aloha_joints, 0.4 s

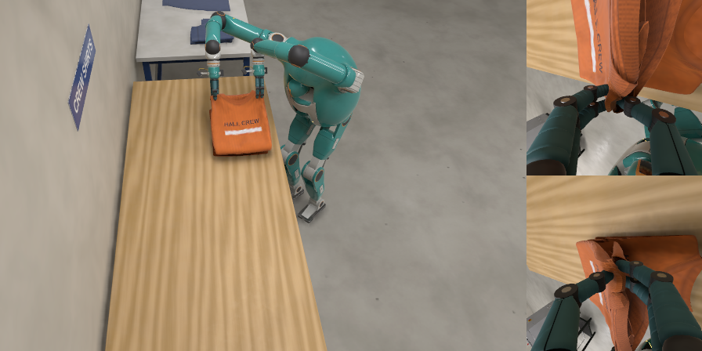R joints 104 94 -68 116 -73 64 -2, 509 -236 1011, 32 36 -88, -57 -67 -48, 1, tips 0 -8 142, 12 9 145, -12 10 145. L joints 151 13 -90 94 -68 96 -25, 344 -98 1013, 32 37 -87, -56 -67 -49, 3, tips 0 9 142, 12 -12 145, -12 -10 144. Torso joints 412. Base. Camera 1715 1168 2375, -52 -46 -72, -69 73 3
[2.636, 0.227, -1.564, 1.634, -1.188, 1.682, -0.432, 0.03, 0.000, 0.009, 0.142, 0.012, -0.012, 0.145, -0.012, -0.010, 0.144, 1.819, 1.640, -1.181, 2.017, -1.281, 1.116, -0.036, 0.01, 0.000, -0.008, 0.142, 0.012, 0.009, 0.145, -0.012, 0.010, 0.145, 0.412, 0.000, 0.000, 0.000]

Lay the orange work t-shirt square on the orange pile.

[2.627, 0.141, -1.577, 1.597, -1.199, 1.668, -0.393, 0.00, 0.000, -0.011, 0.130, 0.012, 0.007, 0.137, -0.012, 0.006, 0.136, 1.747, 1.719, -1.194, 2.080, -1.283, 1.021, -0.081, 0.00, 0.000, 0.013, 0.130, 0.012, -0.008, 0.136, -0.012, -0.008, 0.136, 0.412, 0.000, 0.000, 0.000]
